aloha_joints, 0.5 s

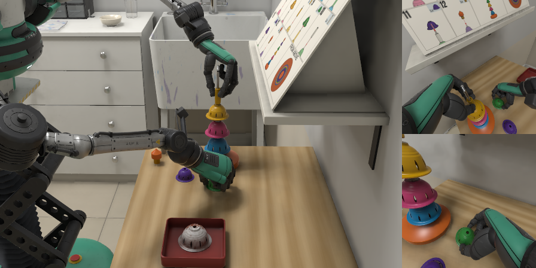R joints 55 41 -73 82 47 -32 58, 587 -109 16, 0 43 -90, 100 0 0, 25, tips 15 19 125, 15 74 126, 6 43 74, -10 40 66, -21 39 60. L joints 104 34 -108 90 81 -36 55, 588 8 215, -9 -35 -93, -96 27 -1, 8, tips 13 -34 124, 23 -55 126, 6 -58 126, -10 -43 56, -22 -42 51. Torso joints 258. Base. Camera 590 -1102 653, -4 89 -45, 100 4 -1
[1.816, 0.592, -1.881, 1.574, 1.415, -0.629, 0.964, 0.08, 0.013, -0.034, 0.124, 0.023, -0.055, 0.126, 0.006, -0.058, 0.126, -0.010, -0.043, 0.056, -0.022, -0.042, 0.051, 0.953, 0.709, -1.267, 1.430, 0.820, -0.567, 1.010, 0.26, 0.015, 0.019, 0.125, 0.015, 0.074, 0.126, 0.006, 0.043, 0.074, -0.010, 0.040, 0.066, -0.021, 0.039, 0.060, 0.258, 0.000, 0.000, 0.000]

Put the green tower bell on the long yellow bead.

[1.822, 0.585, -1.908, 1.572, 1.411, -0.607, 0.977, 0.13, 0.014, -0.030, 0.125, 0.024, -0.058, 0.126, 0.006, -0.060, 0.125, -0.010, -0.043, 0.056, -0.022, -0.042, 0.050, 0.953, 0.708, -1.267, 1.428, 0.821, -0.566, 1.009, 0.09, 0.016, 0.031, 0.122, 0.017, 0.061, 0.123, 0.006, 0.043, 0.071, -0.010, 0.040, 0.062, -0.020, 0.039, 0.057, 0.259, 0.000, 0.000, 0.000]
